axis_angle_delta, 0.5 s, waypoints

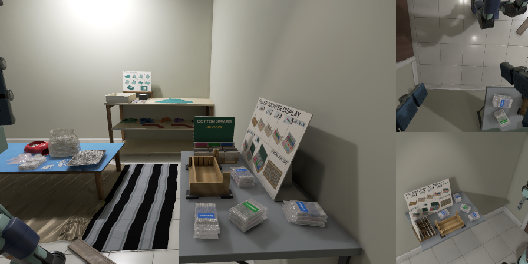R 295 -354 329, 0 0 -100, 0 100 0, 138. Base. Camera 441 -611 400, 35 89 -28, 93 -36 3

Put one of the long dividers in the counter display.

position: 0.0 0.0 0.0
base: 13.7 -3.1 -1.9
